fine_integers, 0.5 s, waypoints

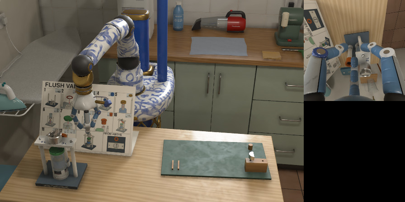R 610 -52 245, 2 -2 -100, 79 -62 3, 32, tips 0 -24 147, 21 12 146, -21 12 146. Base. Camera 1835 379 1102, -85 -13 -51, -14 99 -1
61025,-5247,24504,28013,13617,172,3170,0,-2387,14666,2056,1217,14630,-2058,1194,14636,0,0,0

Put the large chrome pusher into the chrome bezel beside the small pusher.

57071,13411,19997,29838,9409,214,3503,0,-2632,14667,2230,1326,14630,-2271,1301,14641,-1,-15,0
